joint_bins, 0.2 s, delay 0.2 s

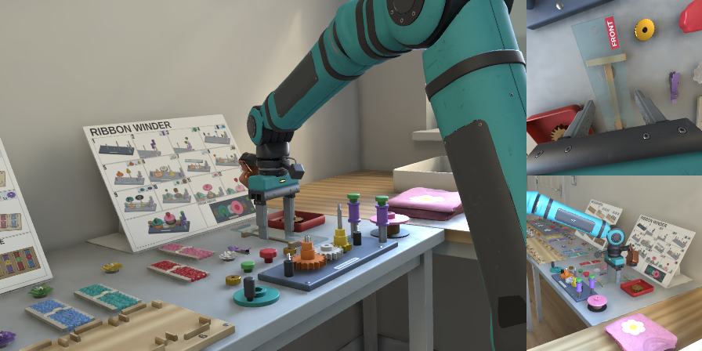R joints 20 17 95 0 68 -23, 757 -258 25, 0 0 -100, -4 100 0, 70. Camera -60 538 311, 72 -68 -15, -69 -72 -6

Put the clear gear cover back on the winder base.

128 127 129 128 126 128 69
